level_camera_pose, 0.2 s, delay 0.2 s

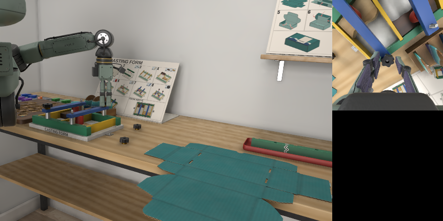R -242 217 1099, 0 100 0, -40 0 92, 41. Base. Camera 1173, 1 22 98, 100 -6 0
R440554525500600500460500592041 B500500500

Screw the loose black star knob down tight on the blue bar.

R440554525500600500404500526042
